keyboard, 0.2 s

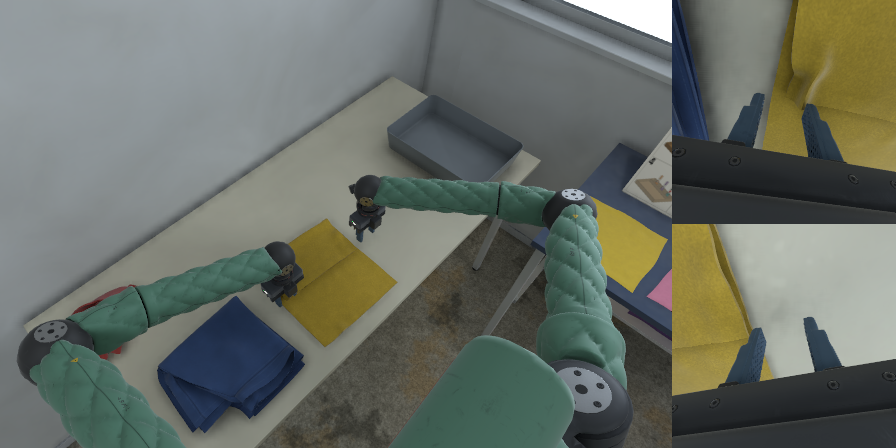R 87 1178 822, -1 100 0, 73 0 68, 42. L -150 1178 600, 0 100 0, 73 0 68, 42. Base. Camera 1219, 0 81 59, 100 1 0

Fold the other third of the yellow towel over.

R> d10 r18 s10 L> d8 r18 s12
